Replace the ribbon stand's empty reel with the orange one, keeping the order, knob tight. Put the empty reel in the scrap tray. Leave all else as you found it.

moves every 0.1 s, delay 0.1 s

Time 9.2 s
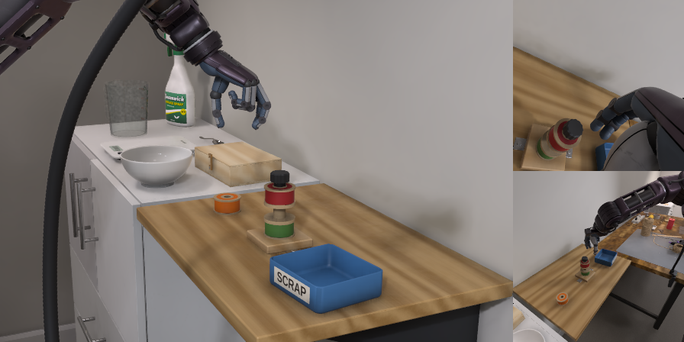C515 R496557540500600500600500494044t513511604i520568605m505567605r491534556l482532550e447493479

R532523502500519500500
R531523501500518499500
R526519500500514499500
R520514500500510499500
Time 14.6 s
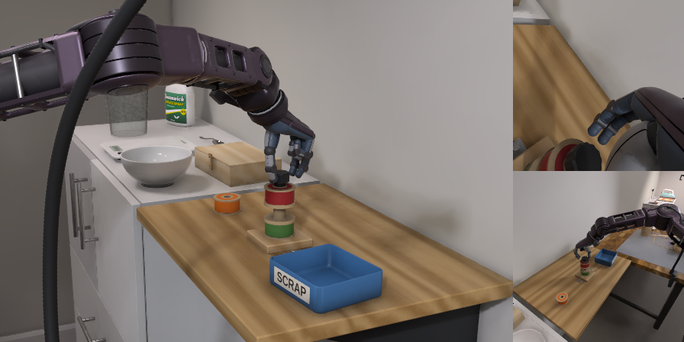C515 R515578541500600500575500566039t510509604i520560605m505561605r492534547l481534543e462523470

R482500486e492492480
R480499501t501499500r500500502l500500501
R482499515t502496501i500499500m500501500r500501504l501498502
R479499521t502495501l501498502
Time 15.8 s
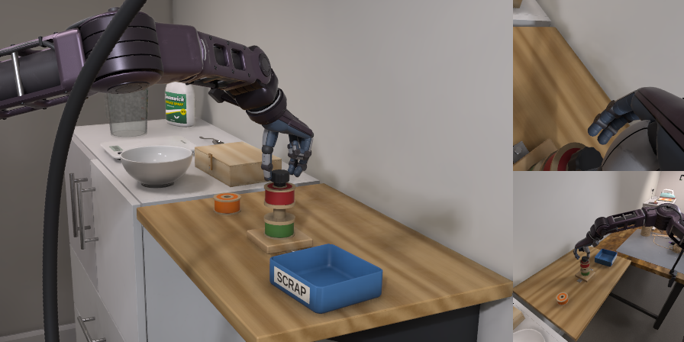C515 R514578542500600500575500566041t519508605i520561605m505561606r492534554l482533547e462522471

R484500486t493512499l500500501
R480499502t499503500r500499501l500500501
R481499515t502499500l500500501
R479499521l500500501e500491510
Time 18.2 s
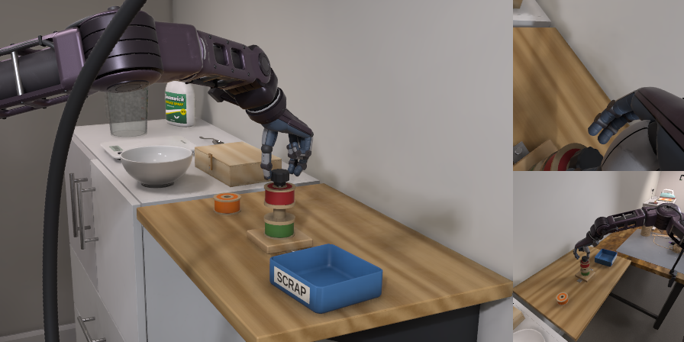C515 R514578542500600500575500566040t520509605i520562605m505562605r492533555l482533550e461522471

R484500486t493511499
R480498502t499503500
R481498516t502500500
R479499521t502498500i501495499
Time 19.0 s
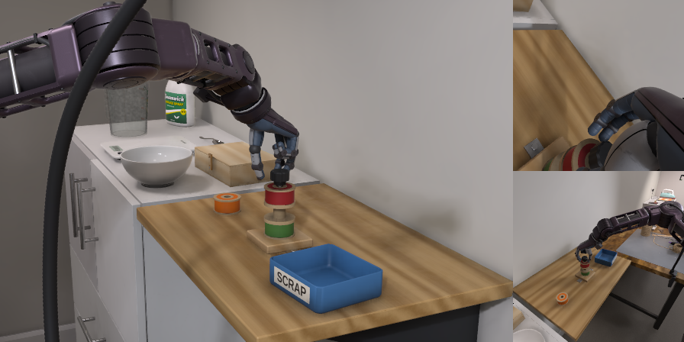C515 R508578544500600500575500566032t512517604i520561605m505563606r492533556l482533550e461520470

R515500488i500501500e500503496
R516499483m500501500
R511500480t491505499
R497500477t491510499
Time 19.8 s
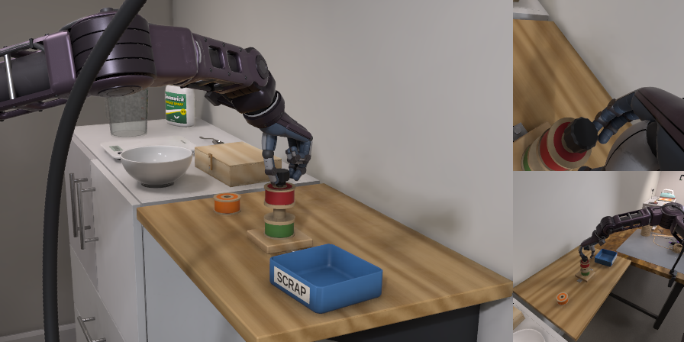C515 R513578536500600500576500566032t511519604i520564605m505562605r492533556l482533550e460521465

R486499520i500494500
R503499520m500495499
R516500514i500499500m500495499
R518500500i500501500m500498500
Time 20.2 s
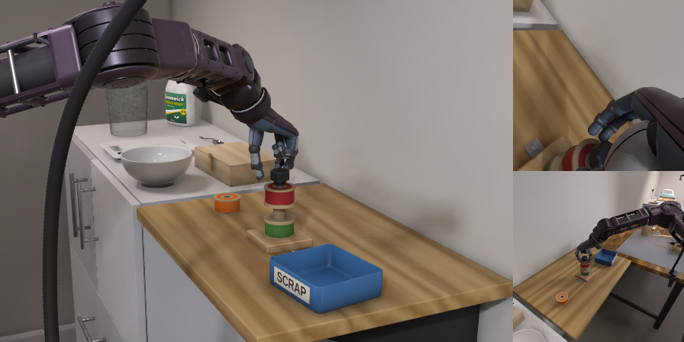C515 R508578543500600500575500566032t512517604i520561605m505563605r492533556l482533550e461520469

R511500490i500501500m500500501
R506499490m500501500
Rt493505500
Rt491507500
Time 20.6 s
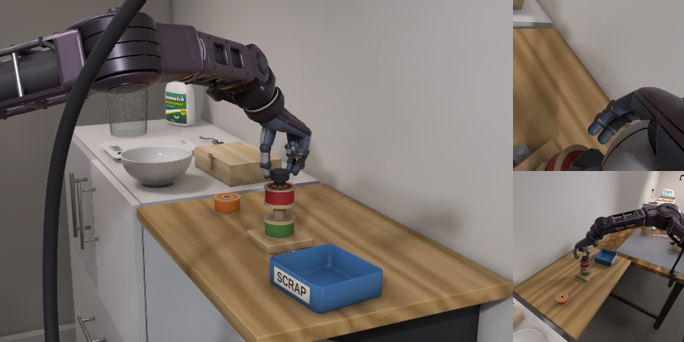C515 R513578543500600500575500566037t519512605i520562605m505562605r492533556l482533550e462522471

Rt490509499
Rt490510499
Rt490512499
Rt491513498
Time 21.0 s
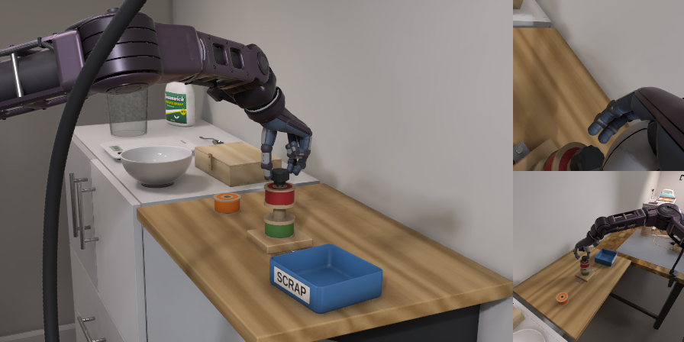C515 R513578542500600500575500566039t516510605i520562605m505562605r492533556l482533550e461522470

Rt492515498
Rt494516497
Rt496517497
Rt499518497
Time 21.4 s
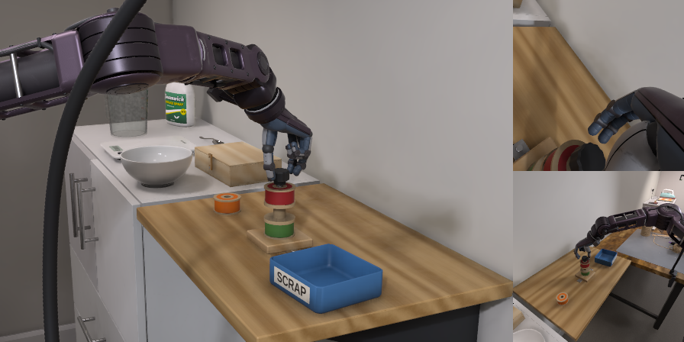C515 R513578542500600500576500566038t508511605i520562605m505562605r492533556l482533550e461522470

Rt503518497
Rt506517498
R502499502t508517498
R509499498t510518498
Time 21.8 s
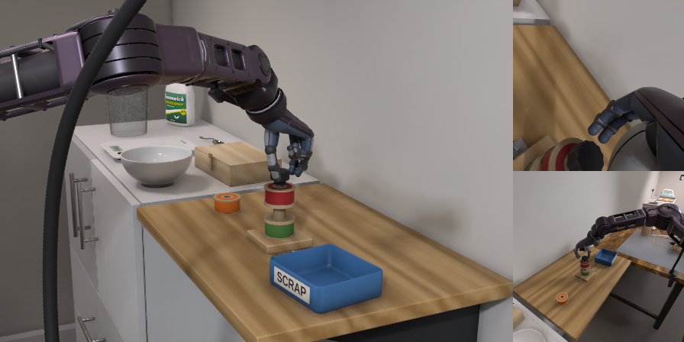C515 R514578541500600500576500566035t503514604i520562605m505562605r492533556l482533550e461522470

R509499492t511518497e499500496
R497499484t511517497
R483499485t509512497
R479498498t507506499
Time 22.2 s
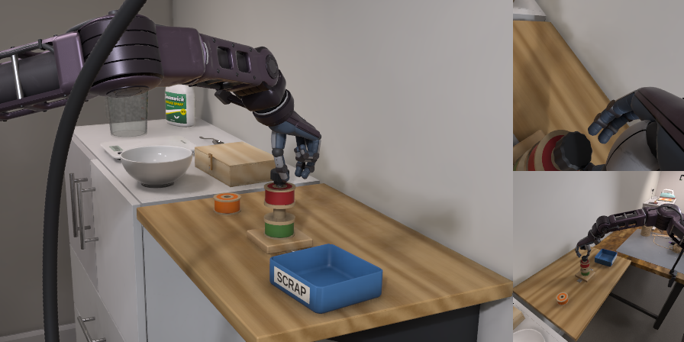C515 R516578538500600500575500566024t511526603i520562605m505562605r492533556l482533550e461522468

R481498513t505498501
R479498521t503495501
R481498524t504493501i501494499
R495498527t507492502
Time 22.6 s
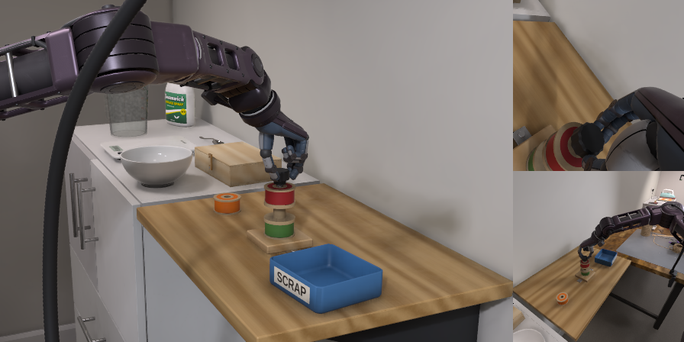C515 R511578538500600500576500565024t510528602i518567606m505563605r492533556l482533550e460520466

R512499519t502493502i501496500m501494500
R519501502t497493501i501500500
R517501487m500499500
R515499482t495497500i500501500
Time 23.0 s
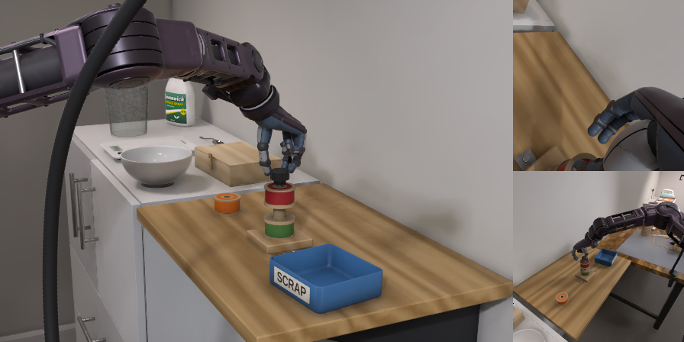C515 R512578545500600500575500566029t517520604i520560605m505562606r492533556l482533550e462521472

R512499480t491498500
R500500477t489504500
R487501482t489510500e492493479
R481499498
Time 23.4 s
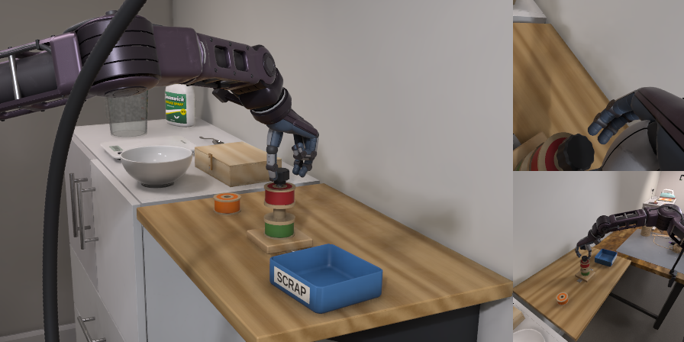C515 R515578538500600500576500566036t516512605i520561605m505561605r492533556l482533550e461523468

R481498514t499502500
R479499521t501500500
R484499520i500494499
R500499520
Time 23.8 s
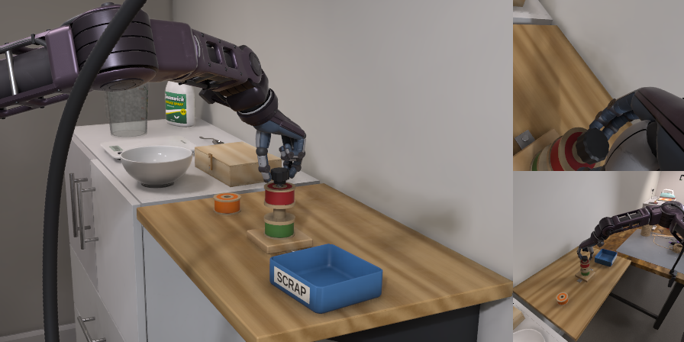C515 R509578540500600500576500565035t512517605i520564606m505566606r492533556l482533550e460519466

R514499516i500499500m501494499
R518500503i500501501m500498500
R515500489i500501500
R516500483m500501500
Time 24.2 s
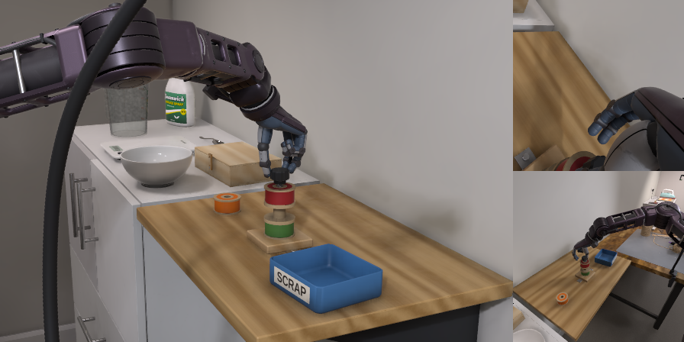C515 R512577545500600500575500566034t515514605i520561605m505561605r492533556l482533550e461521472

R513500481t493505499
R500500478t491509499
R487500483t492513498
R481499498t498505499
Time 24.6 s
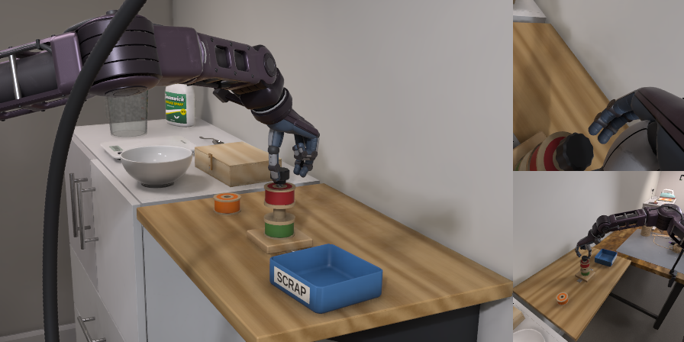C515 R515578538500600500575500566035t513514605i520562605m505562605r492533556l482533550e461522468

R481498513t501500500
R479499520e500491510
R484499521t501498501i501494500
R499499521m500495499
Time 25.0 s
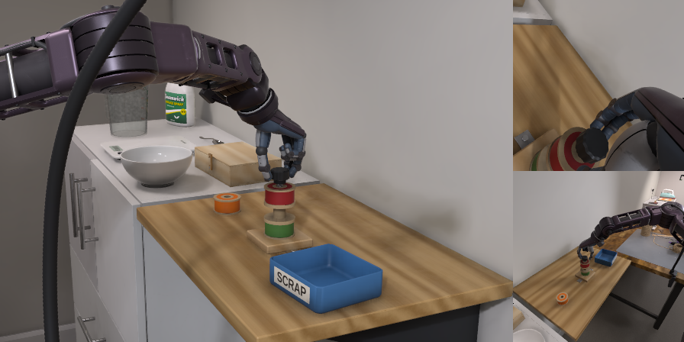C515 R509577540500600500576500565034t512518604i520565605m505566606r492533556l482533550e460520466

R514500516i500499500
R519500502m500498500
R516500489
R516499483m500501500
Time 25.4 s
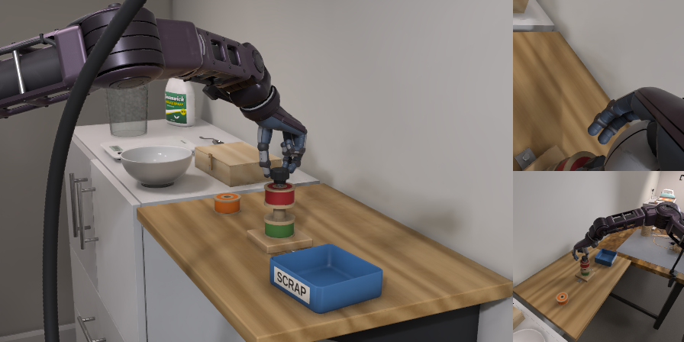C515 R511577545500600500575500566033t513516605i520561605m505561605r492533556l482533550e461521472

R513500481
R500500478t491509499
R487500483t491513498
R481499498t496506499
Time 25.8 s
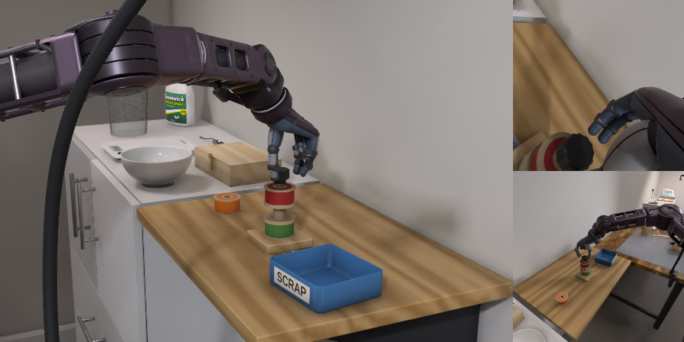C515 R515577538500600500575500566035t514514605i520561605m505562605r492533556l482533550e461522468

R481499513t500501500
R479499520t502498501e500491509
R484499520i501494500e501492512
R501499519i500497500m500496500
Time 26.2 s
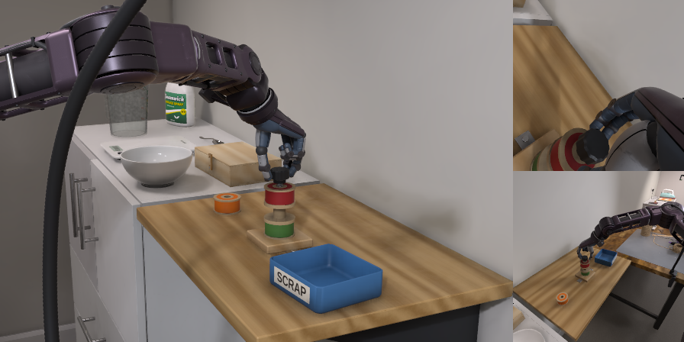C515 R509577540500600500575500566034t511518604i520564605m505566605r492533556l482533550e460520466

R516500515i500499500m500495500
R518500502m500498500
R512500492i500501500
R506499489m500501500
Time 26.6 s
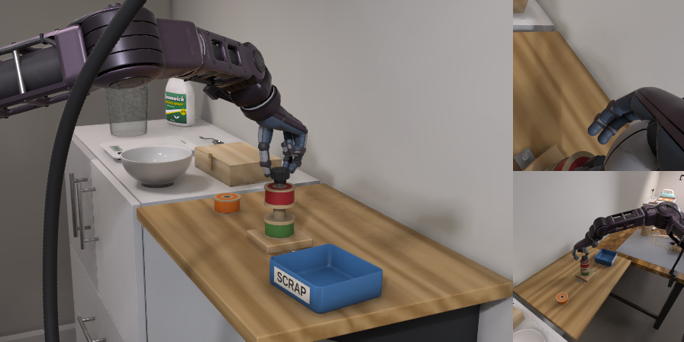C515 R512577545500600500575500566033t515515605i520561605m505561605r492533556l482533550e461521472

Rt494504499
R502501499t493507499
Rt494509499
Rt496511498
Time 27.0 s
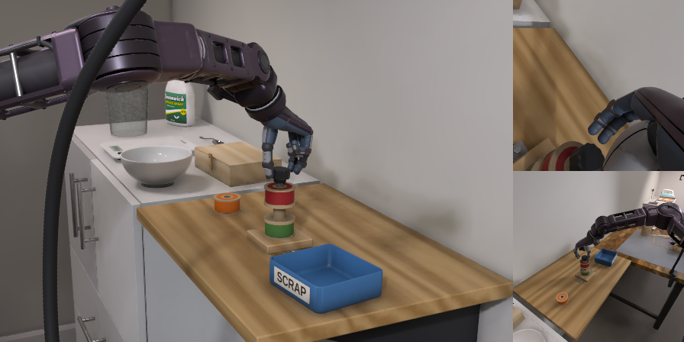C515 R513577542500600500575500566039t514510605i520562605m505562605r492533556l482533550e461521471

Rt498513498
Rt500514498
Rt502514499
Rt504515499
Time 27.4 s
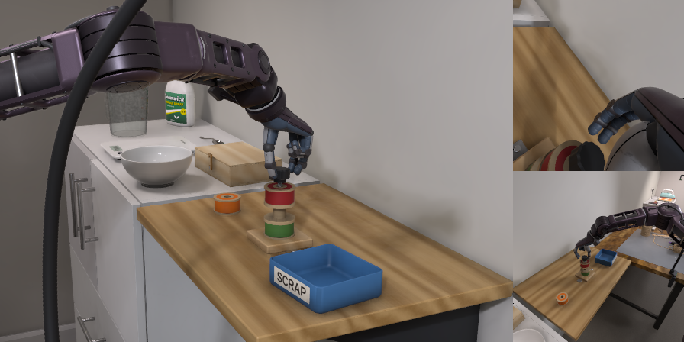C515 R513577542500600500575500566038t508511604i520562605m505562605r492533556l482533550e461521471

Rt505516499
Rt506517498
R499500502t505506500i500495500m500495500
R496500499t505503500
R494501498t504502500i500495500m500495500
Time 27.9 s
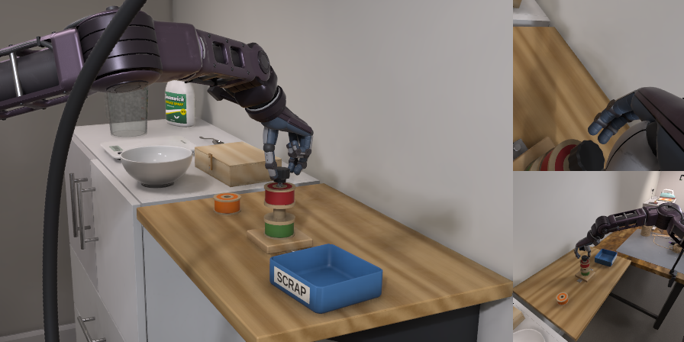C515 R513577541500600500575500566036t509512604i520561605m505561605r492533556l482533550e461521470

R495500498t502502500i500495500m500495500
Rt501501500i500495500m500495500
Ri500495500m500495500
Ri500495500m500499500
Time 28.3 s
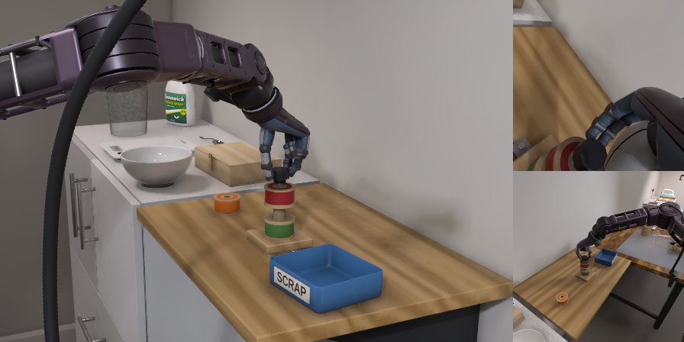C515 R512577541500600500575500566029t512513605i520554605m505555606r492533556l482533550e461521469

Rt500507499i499497499m500497498r500500499
R498498500t501515498i499495498m500494497r500500498l501501498
R498497499t501518496i498493497m500492496r500500497
R498496500t501513498i499494498m500493498
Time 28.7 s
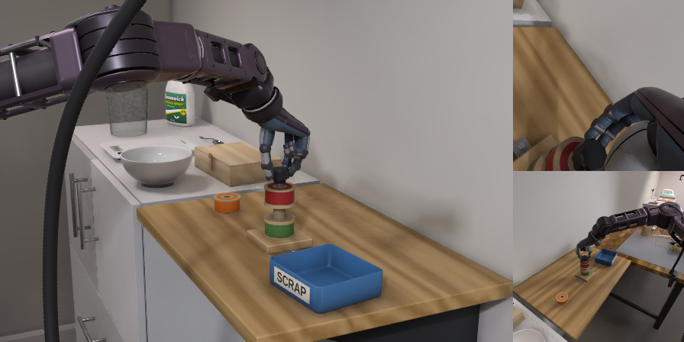C515 R512577541500600500575500566026t513515604i520553606m505554605r492533555l482533550e461521469

R499497500t501513498i499493498m499492497r500500497l500500498
R499497501t500511498
Rr500500498l500500498
Rm500493497r500500498l500500498
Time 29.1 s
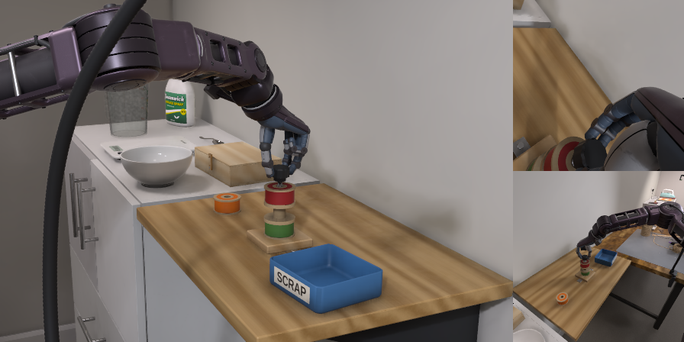C515 R512576541500600500575500566025t513516605i520553605m505554605r492533552l482533547e460520468

hold
Ri499494498r500500498l500501498
R498498500
R498492499
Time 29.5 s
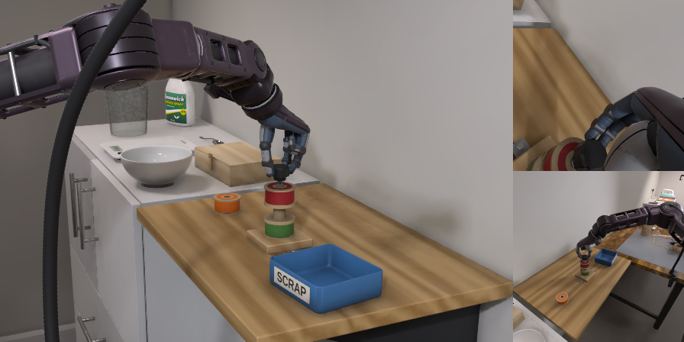C515 R512576541500600500575500566025t513516605i520553605m505554605r492533550l482534545e460520468

R497484497500501500500r499501499l500501499
R494484490500503500500
R490489482500506500500
R485498471499509500500
